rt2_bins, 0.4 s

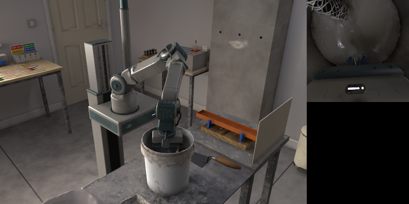R 575 -198 929, -6 8 -99, -72 -70 -1, 12. Base. Camera 1146 -819 1567, -65 63 -42, 70 71 -2

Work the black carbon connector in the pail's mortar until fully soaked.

0 151 104 127 95 97 130 181 128 128 128
